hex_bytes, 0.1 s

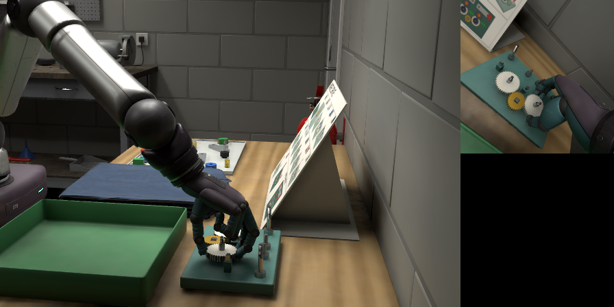R -7 366 851, 0 100 0, 100 0 4, 44, tips 15 16 124, 24 76 126, 6 75 126, -10 43 56, -22 42 51. Base. Camera 412, 0 24 97, 100 -2 0

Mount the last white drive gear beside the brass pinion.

8028057D28008008008607FF7D28007FF823800800823801800800800800800800800800800
